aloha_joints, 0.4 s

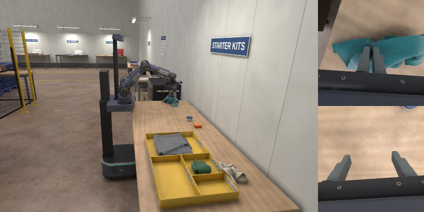R joints 0 38 1 73 -23 62 8, 594 -253 1053, 14 0 -99, 0 -100 0, 80. L joints -4 56 -15 64 -16 46 24, 666 263 944, 24 9 -97, 33 -94 0, 6. Torso joints 580. Base. Camera 85 -2273 1594, 16 94 -30, 99 -16 2
[-0.078, 0.973, -0.257, 1.121, -0.286, 0.801, 0.426, 0.05, 0.006, 0.664, 0.014, 1.276, -0.406, 1.085, 0.144, 0.72, 0.580, 0.000, 0.000, 0.000]

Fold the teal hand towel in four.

[-0.127, 0.867, -0.257, 1.181, -0.294, 0.857, 0.416, 0.06, 0.006, 0.664, 0.014, 1.276, -0.406, 1.085, 0.144, 0.72, 0.580, 0.000, 0.000, 0.000]
